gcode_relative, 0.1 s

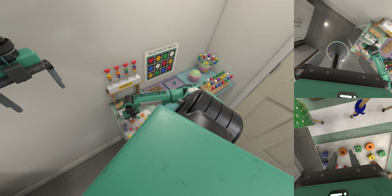R 446 -348 35, 0 0 -100, -36 -93 0, 39. L 498 -58 526, 0 0 -100, 0 -100 0, 110. Camera 102 -65 775, 39 -53 -75, -80 -59 0

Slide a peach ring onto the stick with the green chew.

T1 G91 G1 X-0.1 Y0.0 Z-3.8
